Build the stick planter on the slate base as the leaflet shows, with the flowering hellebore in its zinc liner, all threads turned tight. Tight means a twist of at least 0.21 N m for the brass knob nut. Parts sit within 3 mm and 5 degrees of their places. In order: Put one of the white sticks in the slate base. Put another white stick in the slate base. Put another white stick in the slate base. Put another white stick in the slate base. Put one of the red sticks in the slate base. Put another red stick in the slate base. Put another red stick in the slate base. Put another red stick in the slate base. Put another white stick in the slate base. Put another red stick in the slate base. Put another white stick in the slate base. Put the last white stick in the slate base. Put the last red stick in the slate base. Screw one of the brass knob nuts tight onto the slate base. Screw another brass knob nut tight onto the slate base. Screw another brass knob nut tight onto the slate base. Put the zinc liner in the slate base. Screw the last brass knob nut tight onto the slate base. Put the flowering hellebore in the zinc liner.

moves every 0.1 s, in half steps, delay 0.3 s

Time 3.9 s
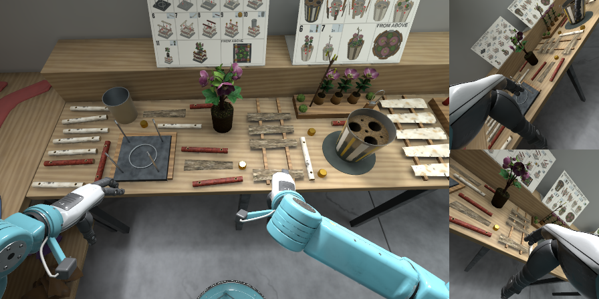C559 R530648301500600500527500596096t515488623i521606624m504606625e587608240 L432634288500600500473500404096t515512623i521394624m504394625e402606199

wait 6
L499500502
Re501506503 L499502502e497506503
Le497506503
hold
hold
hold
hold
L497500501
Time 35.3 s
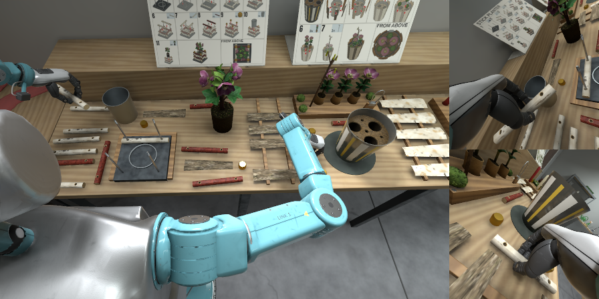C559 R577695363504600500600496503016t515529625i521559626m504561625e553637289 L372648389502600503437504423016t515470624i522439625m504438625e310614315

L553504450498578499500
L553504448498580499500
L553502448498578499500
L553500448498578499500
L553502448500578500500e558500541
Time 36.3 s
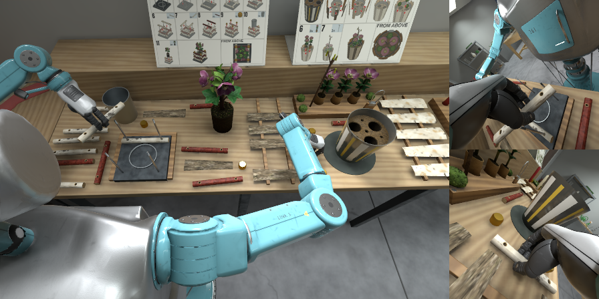C559 R577695363504600500600496503016t515529625i521559626m504561625e553637289 L400649361504600498417504555016t515470624i522439625m504438625e329618329

L553500450500576500500e580472525
Rt501511497m500498500 L548500453500570500500e570458517
L536500462500554500500e554458510
L525500475500536500500e537468504
L512500489498518499500e520484503
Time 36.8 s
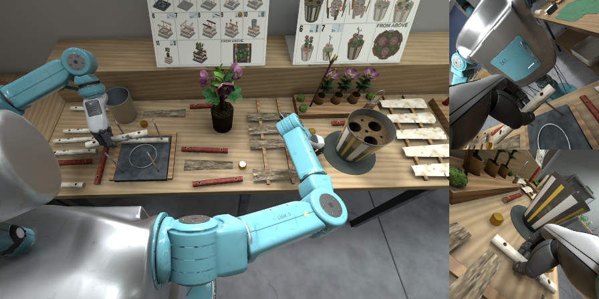C559 R577695363504600500600496503016t515529625i521559626m504561626e553637289 L415649345501600497481504598016t515470624i522439625m504438625e353613338

hold
hold
Lt501491498i499507498m501504499
hold
L500500500
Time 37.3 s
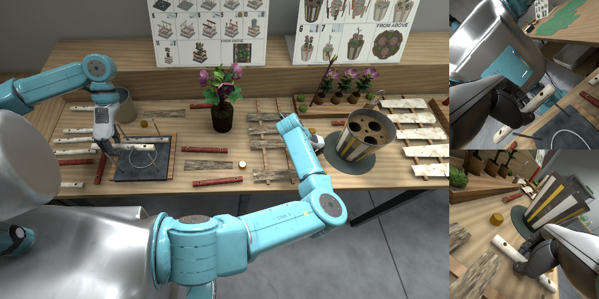C559 R577695363504600500600496503016t515529624i521559626m504561626e553638289 L418649342501600496498504600016t515470624i522439625m504438625e359609339

hold
hold
L501506498501500498500
L497516497502498494500
L497522497501496492500
L497524497500496494500
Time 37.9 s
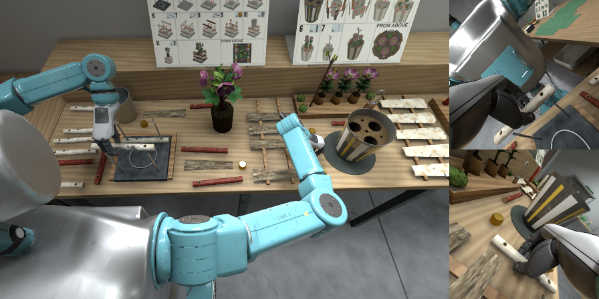C559 R577695363504600500600496503016t515529624i521559626m504561626e553638289 L418649342501600496497504600016t515470624i521439625m505439625e359609339

L499526497499498496500
L499526497
L500534500
L500546500
L500564500
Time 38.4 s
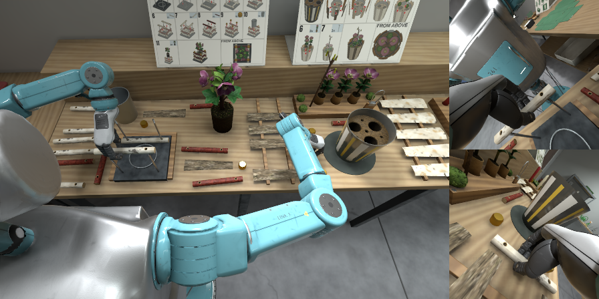C559 R577695363504600500600496503016t515529624i521559626m504561626e553638289 L417655341506600496495504600016t515470624i521439625m505439625e354614338

L500578500t501491498i500504499
L502586501t500495499m499501500
R500500500 L500500500i500502500m499502500
Lt500498500m500502500
Lt500498500i500502500m500502500
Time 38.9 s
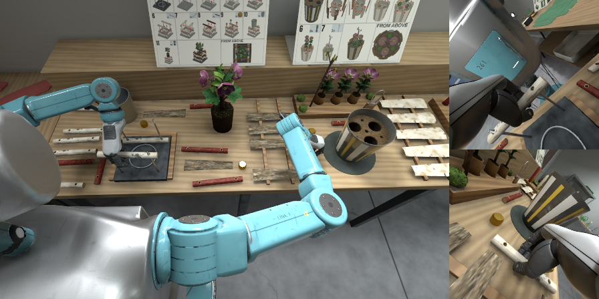C559 R577695363504600500600496503016t515529624i521559626m504561626e553638289 L417671341506600496495504600002t516461622i521446623m505442624e355624337

Lt500497499i500503499m500502499
Lt500497499
Lm500502500
Lt499507503i500496502m500497502
Lt499502503i500500502m500502502
